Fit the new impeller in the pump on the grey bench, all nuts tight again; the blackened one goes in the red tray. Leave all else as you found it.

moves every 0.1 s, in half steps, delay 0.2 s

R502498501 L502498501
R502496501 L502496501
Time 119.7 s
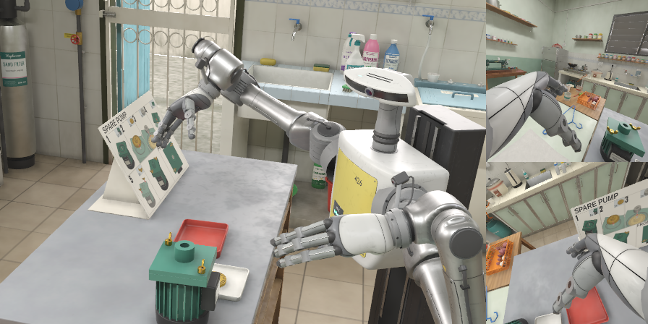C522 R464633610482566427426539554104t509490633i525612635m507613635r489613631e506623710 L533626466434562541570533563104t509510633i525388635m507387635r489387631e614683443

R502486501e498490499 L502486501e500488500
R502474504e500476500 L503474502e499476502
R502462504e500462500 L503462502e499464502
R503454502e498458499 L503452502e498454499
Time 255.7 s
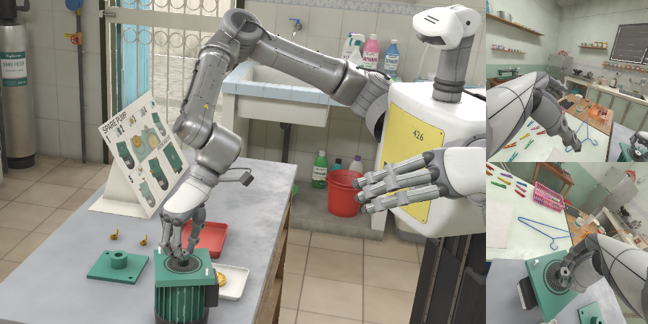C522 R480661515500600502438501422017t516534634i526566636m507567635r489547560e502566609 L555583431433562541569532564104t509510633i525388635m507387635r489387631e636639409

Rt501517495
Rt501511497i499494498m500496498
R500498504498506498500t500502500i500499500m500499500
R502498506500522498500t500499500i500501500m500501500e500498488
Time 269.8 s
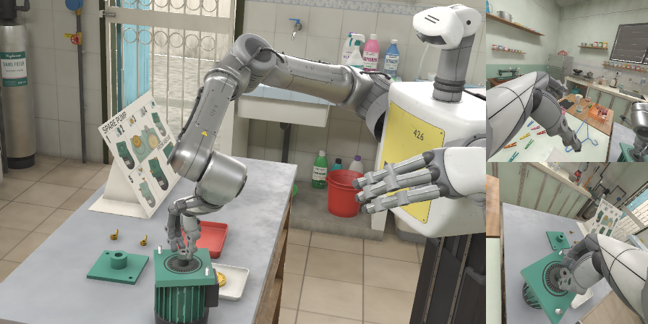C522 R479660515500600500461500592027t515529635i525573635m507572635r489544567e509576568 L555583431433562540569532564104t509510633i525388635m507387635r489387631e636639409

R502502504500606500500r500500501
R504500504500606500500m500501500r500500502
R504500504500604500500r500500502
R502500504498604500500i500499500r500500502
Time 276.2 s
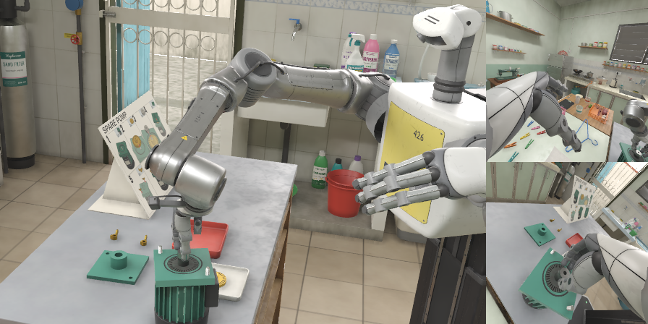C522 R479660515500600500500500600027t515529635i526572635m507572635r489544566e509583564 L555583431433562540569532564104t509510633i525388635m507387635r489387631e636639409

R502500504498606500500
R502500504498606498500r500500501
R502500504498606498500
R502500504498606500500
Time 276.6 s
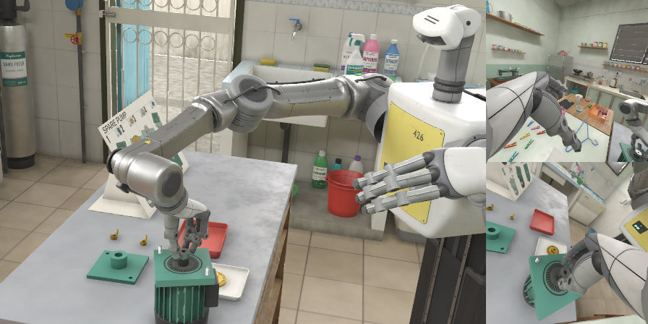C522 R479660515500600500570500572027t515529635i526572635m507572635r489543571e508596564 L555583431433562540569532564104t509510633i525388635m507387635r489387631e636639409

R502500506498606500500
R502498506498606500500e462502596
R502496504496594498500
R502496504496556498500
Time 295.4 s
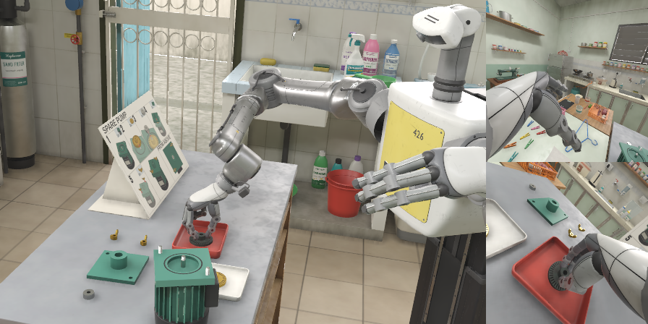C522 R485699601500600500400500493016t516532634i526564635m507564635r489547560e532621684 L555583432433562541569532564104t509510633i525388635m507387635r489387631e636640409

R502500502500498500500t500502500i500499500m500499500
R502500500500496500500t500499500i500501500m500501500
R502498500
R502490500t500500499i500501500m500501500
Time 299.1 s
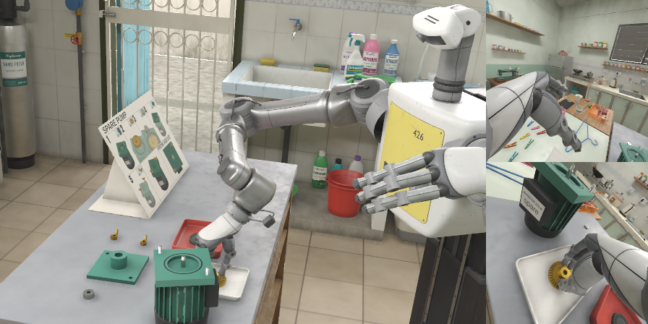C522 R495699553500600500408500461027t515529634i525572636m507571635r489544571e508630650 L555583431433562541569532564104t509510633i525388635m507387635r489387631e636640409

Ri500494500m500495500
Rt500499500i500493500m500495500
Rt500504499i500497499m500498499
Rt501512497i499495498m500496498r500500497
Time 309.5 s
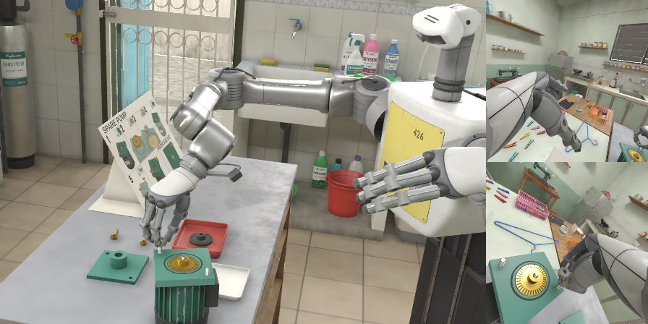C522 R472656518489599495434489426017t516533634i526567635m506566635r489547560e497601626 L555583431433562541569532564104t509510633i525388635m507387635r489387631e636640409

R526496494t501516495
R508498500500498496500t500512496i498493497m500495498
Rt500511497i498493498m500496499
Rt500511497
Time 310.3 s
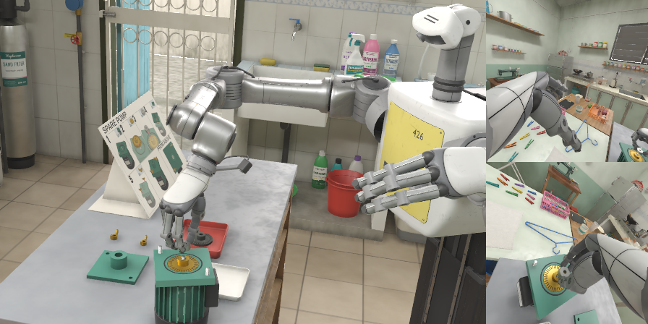C522 R480656516500600500439500421018t516533634i526567635m506566636r489547560e496601623 L555583431433562541569532564104t509510633i525388635m507387635r489387631e636639409

R500514502500512500500t500511497e500518488
R502508502500550500500t500511497
R504502502500588500500t500512497m500496498
R504500502500604502500t500514496i498492498m500495498
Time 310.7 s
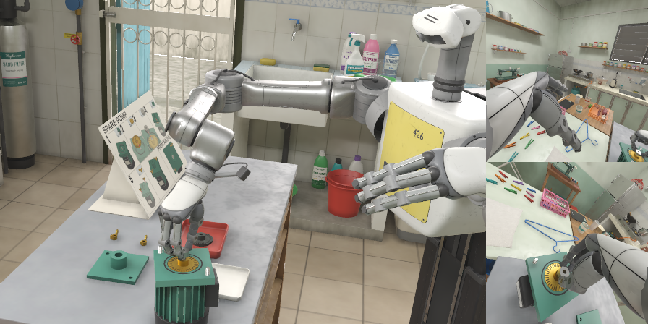C522 R479661516501600500433501425017t516533634i526567635m506565635r489547560e496604621 L555583431433562541569532564104t509510633i525388635m507387635r489387631e636639410

R502500500502608502500t500516495i498490497
R502498500502608502500t500516495
R504500500502608502500t500516495e508486388
R504500502504606500500t500516495e518454386 Le494500496
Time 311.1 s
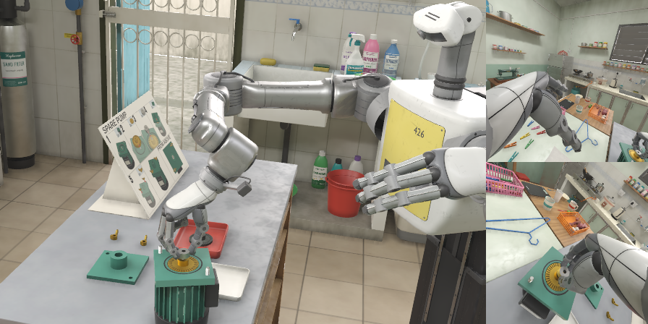C522 R479661516501600499400501490017t516533634i526567635m506564635r489547560e496602603 L555583431433562540569532564104t509510633i525388635m507387635r489387631e636640410

R504500502504606500500t500516495e526432384
R502500500504608500500t500516495e534434392
R502498502502608500500t500516495e536456398
R500498502502608500500t500516495e540468406
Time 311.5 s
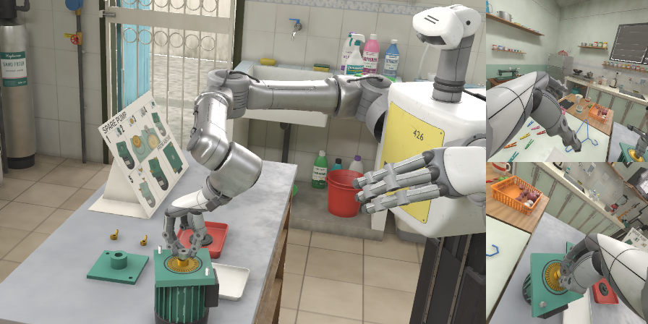C522 R480661516501600499422501562017t516533634i526567635m506565635r489547560e501590582 L555583431433562540569532564104t509510633i525388635m507387635r489387631e635639409

R500500502502608500500t499516495e540484416
R500498502500606502500t499516495e530510432
R500498502500606502500t499516495
R498498502498608500500t499516495
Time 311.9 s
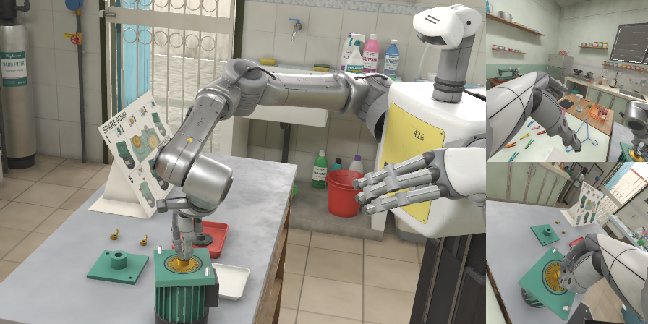C522 R480661515500600500489500599017t516533634i526567635m506565635r489547560e508587566 L555583431433562540569532564104t509510633i525388635m507387635r489387631e635639409

R500500502498608500500t499516495e506556482 Le498504502
R500500504500608500500t499515496
R500498504500606500500t499515495
R500500504498606500500t499515496
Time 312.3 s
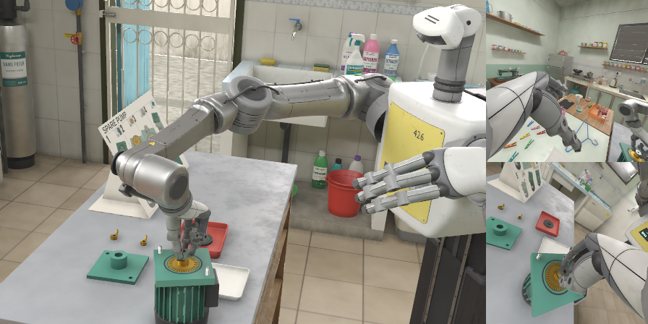C522 R480661515500600500562500579017t516533634i526567636m506565635r489547560e508597563 L555583431433562540569532564104t509510633i525388635m507387635r489387631e635639409

R500500504498608500500t499515495e466516572
R500500506498608500500t499515496
R500498506496594498500t499515495
R500492504496556498500t499515495
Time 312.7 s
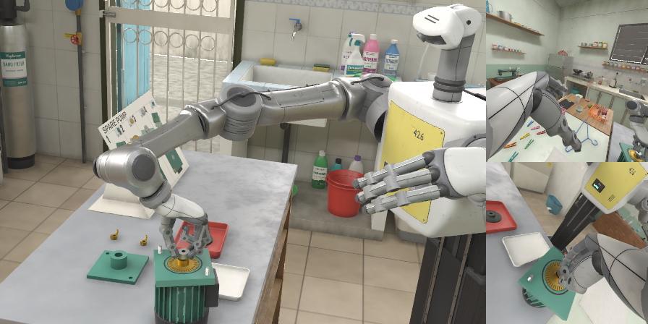C522 R480661515499600501599501513017t516533634i526567636m506565635r489547560e502600578 L555583432433562541569532564104t509510633i525388635m507387635r489387631e635640409

R502490504t499516495
R502490502498504500500t499515495
Rt499515495
Rt499515496
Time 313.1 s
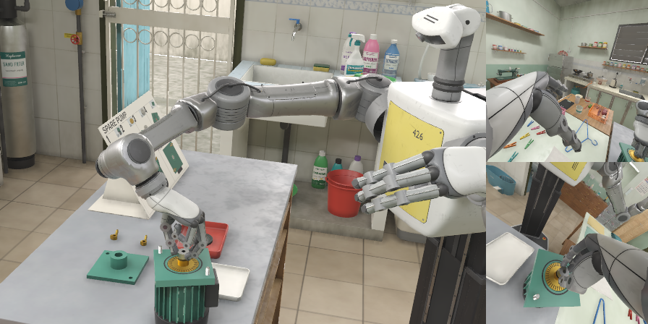C522 R479661515500600501598500479017t516533634i526567636m506565635r489547560e499600586 L555583431433562541569532564104t509510633i525388635m507387635r489387631e635640409

Rt498515496
R502494504t499510497i499493498m500497499
R502496504500496500500t500502499i500498499m500499499
R502498504500480500500t500499500i500501500m500501500
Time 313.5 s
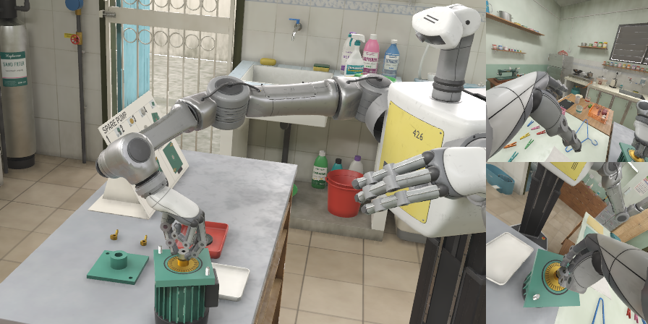C522 R479660515500600500598500479017t516533634i526568636m506565635r489547560e499600587 L555583431433562541569532564104t509510633i525388635m507387635r489387631e635640409

R502500504500444500500
R502500504500412502500t500499500i499500500m500501500
R504500504502398502500t500499500i499500500
R504498504502394502500t500497500i500502500m500503500
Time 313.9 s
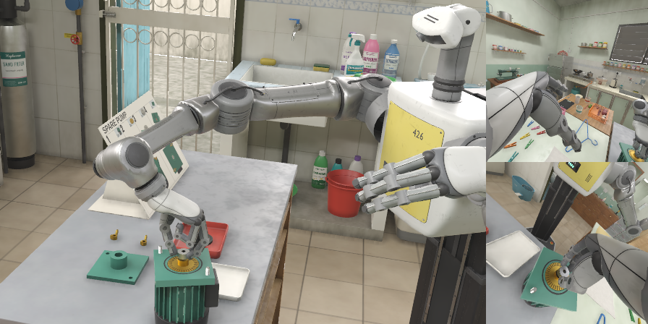C522 R479661515500600499600500506020t516532634i526570636m506567636r489547560e501601580 L555583432433562540569533564104t509510633i525388635m507387635r489387631e635640409

R504498506502392502500i500502499m500503499
R502498506502394502500t500499499i500502499
R502498506502394502500t500501500i500501500
R504498504502394502500t500500501m500502500r500498505
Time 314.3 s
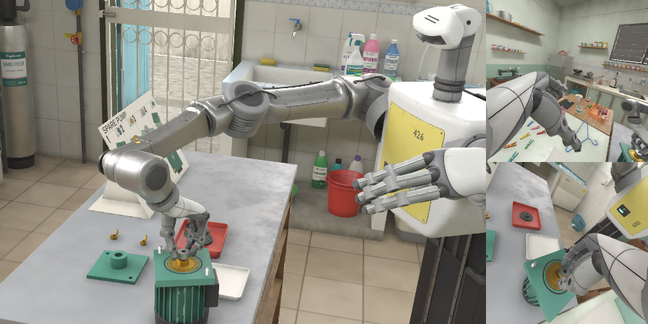C522 R479661515500600499560501580026t515530634i526572635m506570635r489547560e508595563 L555583431433562541569532564104t509510633i525388635m507387635r489387631e635639409

R504498504502394502500e508432502
R502498504502394502500t500499500r500498507
R502498506500394500500i500499500m501500501r500499505
R502498504500394500500r500499505
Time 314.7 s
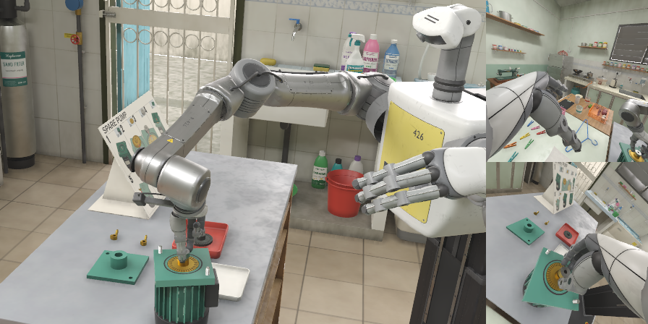C522 R479661515500600500487500599027t515530634i526573636m506572635r489545566e509581565 L555583431433562541569532564104t509510633i525388635m507387635r489387631e635639409

R502496504500396500500
R502496502500396500500
R502496502500396500500
R502498502498396500500
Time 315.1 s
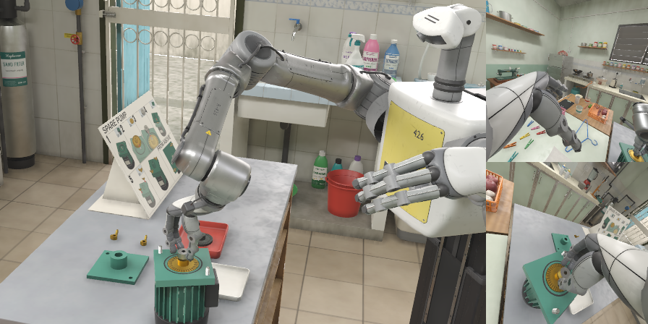C522 R479661515500600501421500562027t515529634i526572636m507572636r489544571e508568575 L555583431433562541569532564104t509510633i525388635m507387635r489387631e635640409

R502498504498396500500e488470578
R502498504498396500500
R502498504498396500500
R502498504498398498500
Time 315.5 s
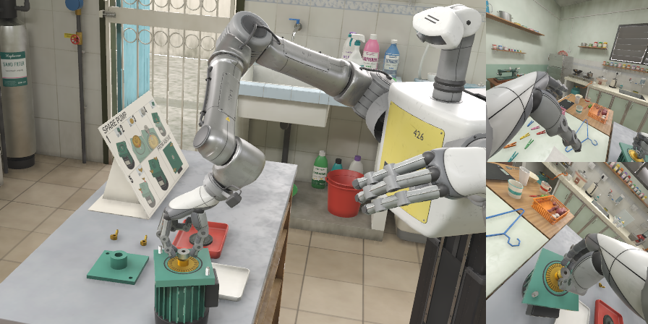C522 R480661515500600501401500489027t515529634i526572636m507572636r489544571e506562590 L555583431433562541569532564104t509510633i525388635m507387635r489387631e635640409

R500500504498406498500
R500500504498416498500e488520564
R498498504496442498500
hold
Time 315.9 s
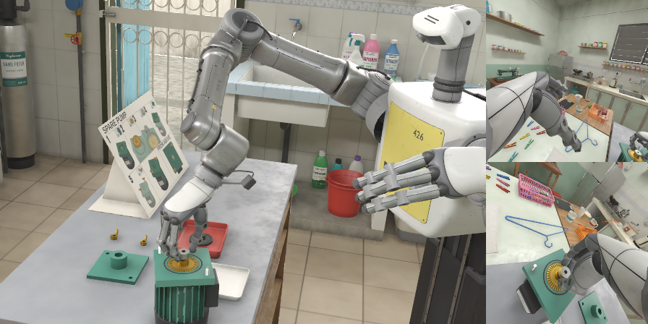C522 R480661515499600502431501428027t515529634i526572636m507572636r489544571e502564607 L555583432433562541569533564104t509510633i525388635m507387635r489387631e635640409

R500498502496496498500
hold
Ri500498499m500498499
Rt501503500i500495499m500495499
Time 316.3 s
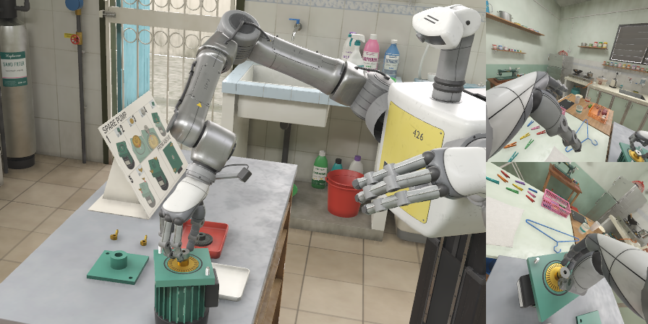C522 R480661515500600500440500420027t515529634i526572636m507572636r489544571e502566610 L555583431433562541569532564104t509510633i525388635m507387635r489387631e635640409

R500500502500506500500t501504500i500495500m500494500
R500500502500508500500t501504500
R502498502500510500500t500499500i500496500e504490482
R502498502500512500500t500501500i499499500e504490482
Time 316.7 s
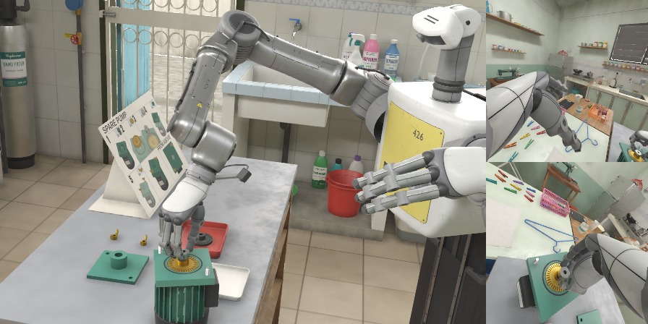C522 R479661515500600500437500422020t515531634i526567635m507567636r489544571e502565609 L555583431433562541569532564104t509510633i525388635m507387635r489387631e635640409

R504500502500516500500t501508498i499497499m500496498
R504500504500544500500t501515496i499495498m499493497r500500497e502498470
R502498504500582500500t502518495i499493498m499491496
R502498502500606500500t501516495i499492497r500500497
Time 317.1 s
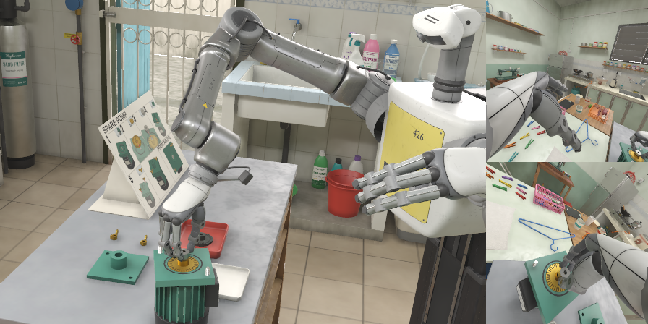C522 R480661515501600500425500434018t516532634i526566635m507567636r489544570e503563606 L555583431433562540569532564104t509510633i525388635m507387635r489387631e635640409

R502498500502614502500t501516495m500491496r500500497
R502498500502616502500t501516495r500500497e520510390
R502498502502616502500t501516496r500500497
R500498502502616500500t501516495i498493498r500501497
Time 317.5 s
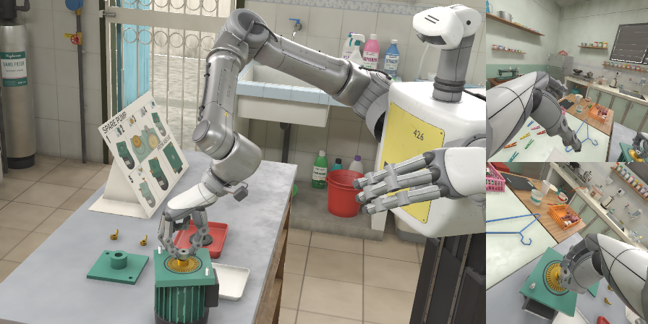C522 R480661515501600499400501508017t516533634i526566635m507566635r489544566e506563587 L555583431433562540569532564104t509510633i525388635m507387635r489387631e635640409

R500498502502614500500t501516495r500501497
R502498502502614500500t501517495r500501497
R502498502502614500500t501517495r500501498
R502498502502614500500t501516495r500501499
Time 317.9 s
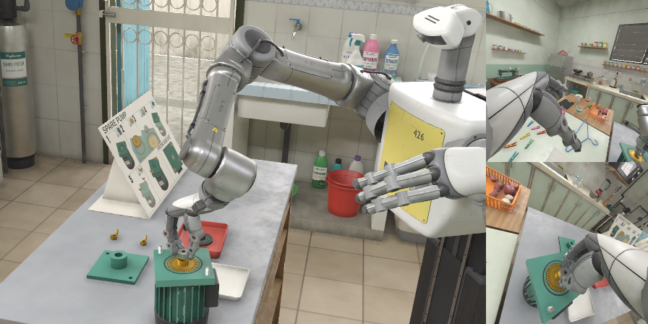C522 R480661515500600499439501579017t516533634i526566635m507566635r489545562e509572571 L555583431433562540569532564104t509510633i525388635m507387635r489387631e635639409

R502498502500616500500t501516495r500501499
R502498502500616500500t501516495
R500498502500614500500t500516496
R500498502498614500500t500516495
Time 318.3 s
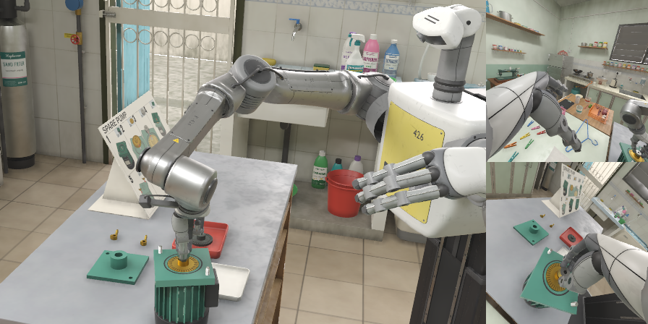C522 R480661515500600500518500598017t516533634i526566635m507566635r489546560e509587563 L555583431433562540569532564104t509510633i525388635m507387635r489387631e635639409

R502498504498614500500t500515495
R502500504498614500500t500514495i498491497
R502500504498614500500t500515495
R502498504498614498500t500515495e464514584
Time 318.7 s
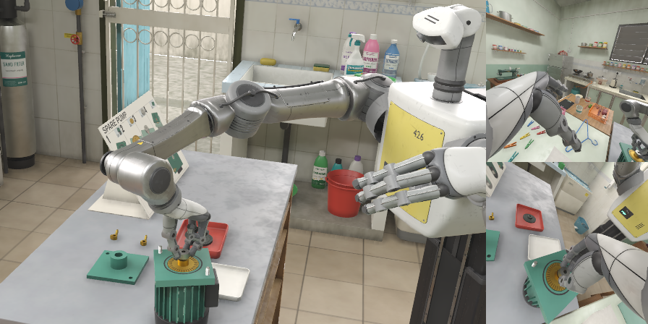C522 R479661515499600501584500554017t516534634i526567635m507566635r489546560e507599566 L555583431433562541569532564104t509510633i525388635m507387635r489387631e635639409

R500498504498614498500t500515496
R502498504496582498500t500515496
R502496504496538498500t500515496
Rt500516495i499492498
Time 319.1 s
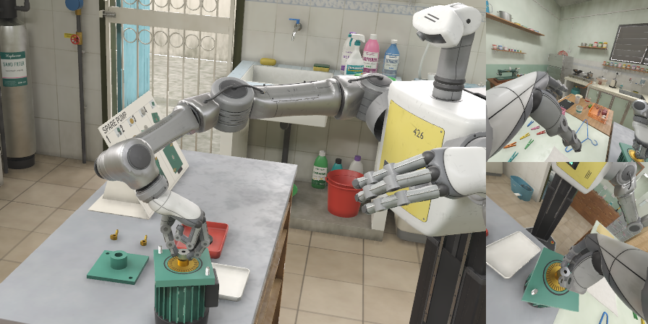C522 R480661515500600501599501483017t516533634i525566635m507566635r489546560e499599585 L555583432433562541569533564104t509510633i525388635m507387635r489387631e635640410

R502498502498502500500t500516495m500492497
R502496502t500516495
Rt500514496i499493498
R502498502498498500500t500506499i499497499m500496499
